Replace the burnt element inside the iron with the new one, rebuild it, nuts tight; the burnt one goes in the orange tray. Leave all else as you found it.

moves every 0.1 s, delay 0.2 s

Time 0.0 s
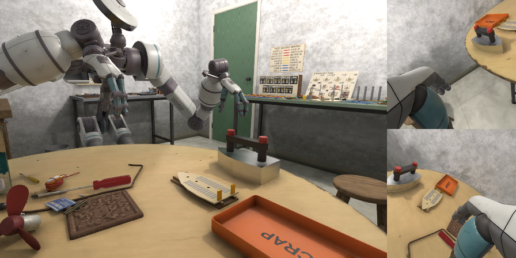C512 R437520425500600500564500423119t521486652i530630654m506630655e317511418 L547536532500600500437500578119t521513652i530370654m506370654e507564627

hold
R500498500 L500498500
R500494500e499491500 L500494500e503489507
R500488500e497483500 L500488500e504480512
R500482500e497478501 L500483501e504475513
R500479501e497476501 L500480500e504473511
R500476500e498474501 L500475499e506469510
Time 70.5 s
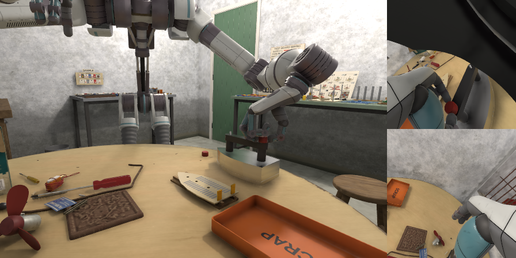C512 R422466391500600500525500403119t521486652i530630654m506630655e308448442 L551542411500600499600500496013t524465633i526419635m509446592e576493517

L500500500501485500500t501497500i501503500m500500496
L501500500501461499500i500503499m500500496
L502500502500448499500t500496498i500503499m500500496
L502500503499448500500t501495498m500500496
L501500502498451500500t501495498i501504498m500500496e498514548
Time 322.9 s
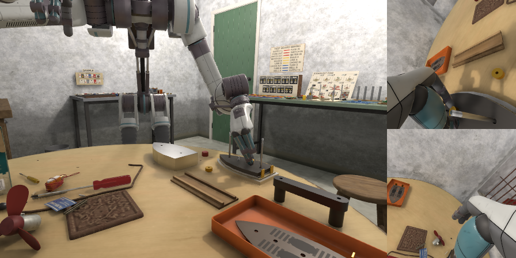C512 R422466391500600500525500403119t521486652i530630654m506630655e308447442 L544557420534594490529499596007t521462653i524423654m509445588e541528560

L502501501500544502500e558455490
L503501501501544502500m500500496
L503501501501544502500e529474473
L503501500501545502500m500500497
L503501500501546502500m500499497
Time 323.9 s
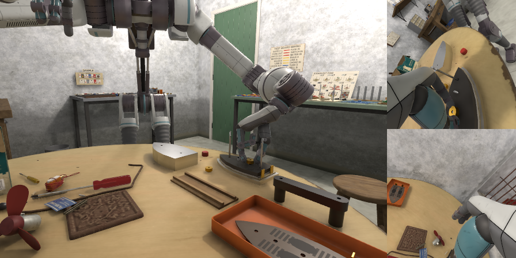C512 R422466391499600500525500403119t521486652i530630654m506630655e308447442 L545557421485594468590500457008t521462653i523423655m509444579e579498535

L499500500501500500500i500499500
L498501500501479499500t500501500
L497501500500456499500t500502500i500497500
L497500502499449500500t500504500i500496500
L498499501498452500500i499496500e495510550
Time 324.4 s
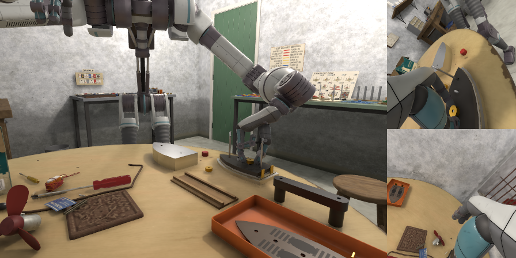C512 R422466391500600500525500403119t521486652i530630654m506630655e308447442 L544558420491594468595500470011t521464653i523422654m509445580e578497533

L498499500498454500500t500501500i499497500e483519543
L497499499498455500500m500501504e469530537
L497500499499456500500m500500507e462534529
L498499498499456500500t500501500m500501509
L499499498498456499500t500501500m500500507e444541511
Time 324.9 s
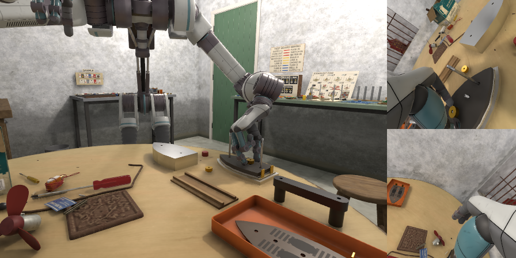C512 R422466391500600500525500403119t521486652i530630654m506630655e308447442 L544558420519594473584499555015t521467653i523417655m509446582e572506557

L499499498499455498500t500499500m500500507
L498499498499454498500t500495500i500504500
L499498496499453498500t500492500i501507500
L499499498500461498500t500497500i500504500
L499499499500479498500t501497499i501502499m500500499
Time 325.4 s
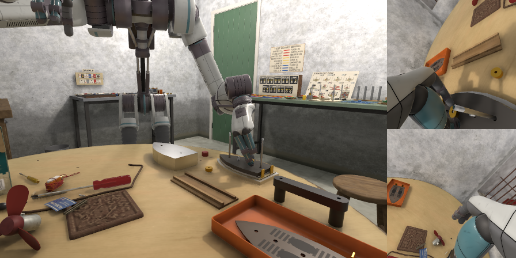C512 R422466391500600500525500403119t521486652i530630654m506630655e308447442 L544557420532594495516500599012t521465653i523418655m509446593e541527560

Lt502494498i501505498m500500496
Lt502492498i501506498
Lt501496499i500503499m500500496
L500500500500509500500t500498500i500501500m500500496
L500500501500527500500m500500496
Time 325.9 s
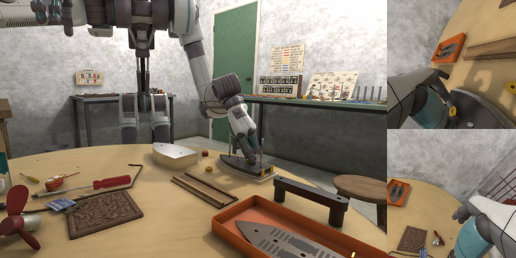C512 R422466391500600500525500403119t521486652i530630654m506630655e308447442 L545557420534594504489500599009t522462653i524421654m509446590e524534554

L501500503500541500500i500502500m500500496
L502501504500544501500t500495499i500503500m500500496e576461519
L503501503500544502500t500494498i500504499m500500496e572457509
L503501502500544502500t500494498i501506498m500500497
L503501502500544502500t500494498i501507498m500499497e558456490
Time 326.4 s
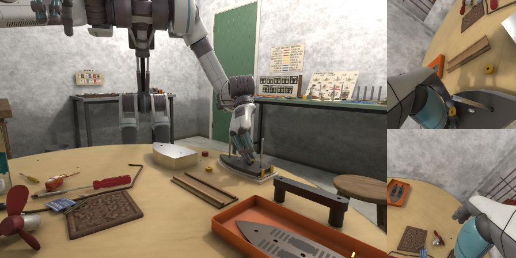C512 R422466391500600500525500403119t521486652i530630654m506630655e308447442 L544557420532594484546499589008t522462653i523422654m509446583e548524561

L504500501501544502500t500493498
L504500501501545502500m500499498e529473471
L504500500501547502500t500492498i501507498e517483464
L503501500501548502500e509489455
L503500499501552501500
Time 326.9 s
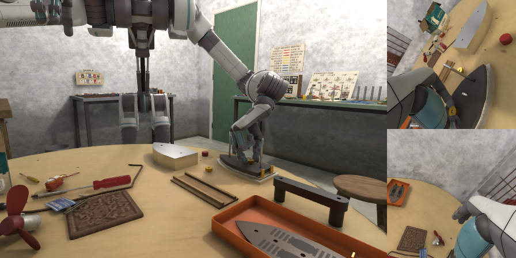C512 R422466391499600500525500403119t521486652i530630654m506630655e308447442 L545558421510594466597499526008t522462652i524422654m509445579e575503555

L503500498501551501500t500495499i501505499
L502500498502533501500t500498500i500501500
L501499499502513500500t501500500i500499500
L500500500501504500500t500501500
L499500500500497500500t500501500i500499500
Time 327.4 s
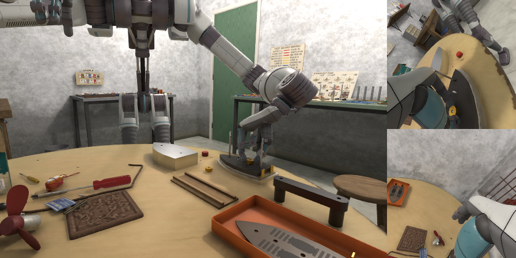C512 R422466391499600500525500403119t521486652i530630654m506630655e308447442 L545558420483594469588500452009t522462652i523422654m509445579e577498531

L498500500500475500500t500501500
L497500501500454500500t500502500i500498500
L497500502500449500500i500499500
L497498501499452500500
L497499499499454500500
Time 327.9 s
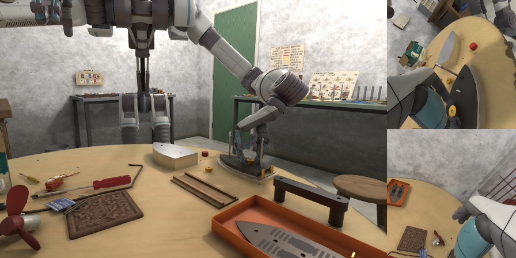C512 R422466391500600500525500403119t521486652i530630654m506630655e308447442 L545558420498594467600500493012t522464653i523420654m509445579e578500540

L498499499498456500500i500499500m500501504e483517534
L498499498498458500500t499501500i499498500m500501508
L498499499499457499500t499502500m500502509e459535519
L498499498499456499500t499502501i499498501m499500508
L498500498499456499500t500500501i500500501m499500507e432547502
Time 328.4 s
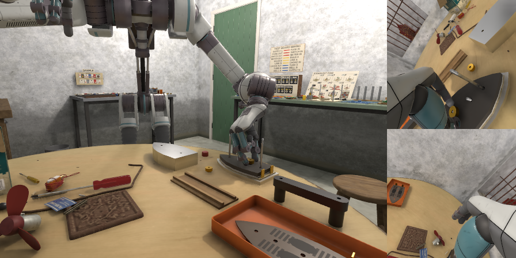C512 R422466391500600500525500403119t521486652i530630654m506630655e308447442 L545558420523594476572499569013t522465653i523418654m509446585e571507559

L499499497499454498500t500495500i501504500
L500499497500453498500i501506500
L500498498500462498500t500495500i501506500
L499499499500480498500t500501500i500505500
L500500500500492498500t500499499i500502499
